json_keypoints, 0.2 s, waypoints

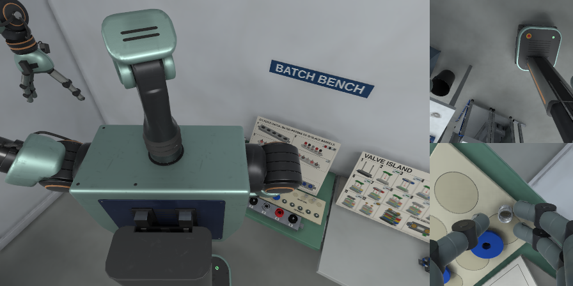R 511 -197 837, 0 0 -100, 95 30 0, 21, tips 0 -20 146, 12 19 146, -12 19 147. L 338 393 1446, 0 0 -100, 0 -100 0, 126, tips 0 75 145, 12 -74 147, -12 -74 147. Base. Camera -235 -92 1882, 66 0 -75, 0 -100 1
{"right": {"points": [511.2, -196.8, 957.0, 491.7, -203.0, 837.0, 531.3, -190.7, 837.0], "thumb": [0.0, -19.8, 145.7], "index": [11.5, 18.9, 146.3], "middle": [-11.5, 18.6, 146.9]}, "left": {"points": [338.6, 393.0, 1565.9, 338.4, 319.7, 1446.0, 338.4, 465.8, 1445.8], "thumb": [0.0, 75.2, 145.4], "index": [11.5, -74.1, 146.5], "middle": [-11.5, -74.1, 146.5]}, "base": [0.0, 0.0, 0.000]}

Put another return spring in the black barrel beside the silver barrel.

{"right": {"points": [512.0, -196.1, 948.1, 492.8, -202.2, 828.0, 532.2, -190.0, 828.2], "thumb": [0.0, -20.6, 145.7], "index": [11.5, 19.1, 146.1], "middle": [-11.5, 18.5, 147.0]}, "left": {"points": [338.8, 392.9, 1565.8, 338.7, 319.7, 1445.9, 338.7, 465.8, 1445.8]}, "base": [0.0, 0.1, 0.000]}
